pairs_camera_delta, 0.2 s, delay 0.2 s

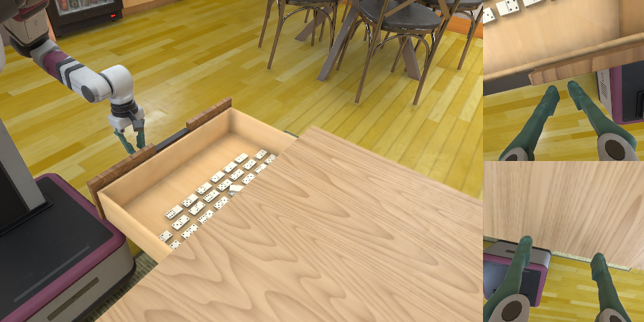R -352 352 404, -5 74 67, -62 50 -60, 100. L -310 -41 958, 4 78 63, -61 51 -60, 17. Camera 751, 5 -74 -67

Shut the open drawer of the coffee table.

R: position x=+1 y=+0 z=+0 rotation rx=+0.0 ry=-0.1 rz=+0.0 | L: position x=+27 y=+13 z=-12 rotation rx=-0.8 ry=+0.2 rz=+0.3
